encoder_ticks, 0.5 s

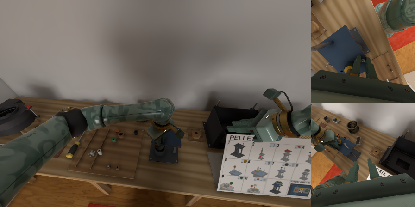R joints 57 80 -57 133 94 -60 -155, 412 -245 349, 46 45 -76, 70 -71 0, 27. L joints 69 15 -83 93 102 -111 158, 416 18 194, 0 0 -100, -71 70 0, 15. Torso joints 421. Base. Camera 122 8 698, 74 8 -67, 11 -99 0
2695,2964,1401,3567,3120,1364,283,27,2829,2215,1101,3107,3210,782,3847,15,421,0,0,2048

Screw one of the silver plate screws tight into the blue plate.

2697,2961,1401,3565,3121,1361,284,27,2825,2213,1098,3099,3205,782,3842,0,420,0,0,2048
